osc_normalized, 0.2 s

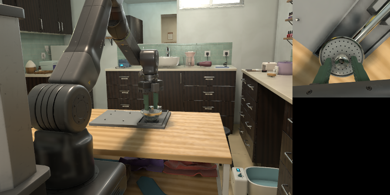R 623 -97 86, 0 0 -100, 75 -66 0, 40. Base. Camera -459 -353 360, 95 24 -20, 24 -97 -2

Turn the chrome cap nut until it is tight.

[0.000, 0.000, 0.000, 0.000, 0.000, 0.000, 0.18, 0.000, 0.000, 0.000]
